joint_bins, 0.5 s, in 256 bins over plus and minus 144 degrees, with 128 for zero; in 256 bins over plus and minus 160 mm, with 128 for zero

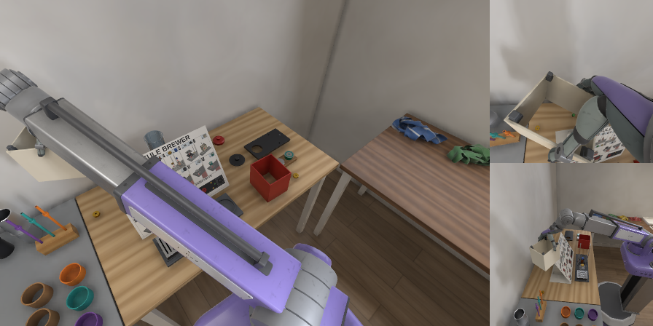R joints -27 109 191 -16 -78 57, 731 313 442, 4 30 -95, 90 -43 -10, 93, tips 14 -22 117, 21 110 115, 4 108 121, -12 115 113, -28 113 89. Torso joints 717. Base. Camera 22 130 894, 55 -36 -75, -55 -84 0

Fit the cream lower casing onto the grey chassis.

128 129 119 132 129 120 254 127 128 128 129 129 129 128 128 128 128 128 128 128 128 128 128 128 128 128
